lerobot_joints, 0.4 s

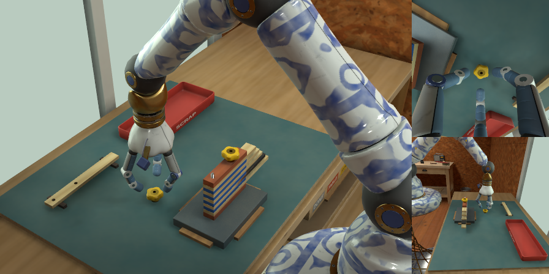R joints -2 38 -7 100 6 42 -9, 542 -35 916, 1 -1 -100, 100 0 1, 47, tips 0 -31 147, 28 17 147, -26 16 147. Torso joints 577. Base. Camera -34 610 1638, 46 -67 -58, -83 -56 -1
{"j1.pos": -1.6, "j2.pos": 38.0, "j3.pos": -7.4, "j4.pos": 99.6, "j5.pos": 6.3, "j6.pos": 42.3, "j7.pos": -9.1, "grip.pos": 33, "thumb_x.pos": 0.0, "thumb_y.pos": -30.8, "thumb_z.pos": 147.3, "index_x.pos": 28.4, "index_y.pos": 16.9, "index_z.pos": 147.2, "middle_x.pos": -26.4, "middle_y.pos": 15.6, "middle_z.pos": 146.8, "t1.pos": 576.7, "forward.pos": 0.0, "left.pos": 0.0, "turn_left.pos": 0.0}

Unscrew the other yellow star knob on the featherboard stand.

{"j1.pos": -4.4, "j2.pos": 29.6, "j3.pos": -11.2, "j4.pos": 96.0, "j5.pos": 6.5, "j6.pos": 54.8, "j7.pos": 2.2, "grip.pos": 49, "thumb_x.pos": 0.0, "thumb_y.pos": -43.0, "thumb_z.pos": 146.3, "index_x.pos": 37.6, "index_y.pos": 21.2, "index_z.pos": 147.1, "middle_x.pos": -38.1, "middle_y.pos": 21.8, "middle_z.pos": 146.7, "t1.pos": 576.7, "forward.pos": -0.1, "left.pos": 0.1, "turn_left.pos": 0.0}
